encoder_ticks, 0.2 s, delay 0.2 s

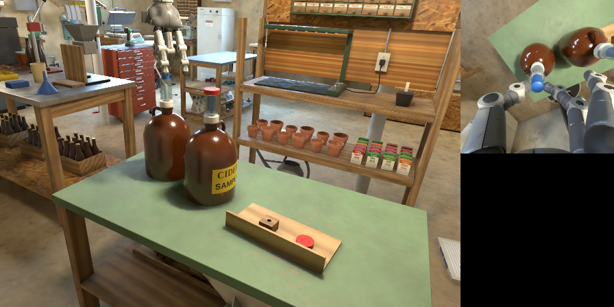R joints -48 51 -48 66 8 93 82, 681 269 383, 0 0 -100, -26 -97 0, 21, tips 0 -23 175, 30 97 175, 0 21 178, -30 95 176. Torso joints 902. Base. Camera 121 -600 538, 65 64 -41, 72 -69 4
1502,2625,1506,2795,2142,3103,2977,21,0,-23,175,30,97,175,0,21,178,-30,95,176,902,0,0,2048

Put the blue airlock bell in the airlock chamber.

1501,2634,1511,2811,2160,3074,2983,7,0,-22,174,30,109,168,0,18,177,-30,109,169,903,0,0,2048
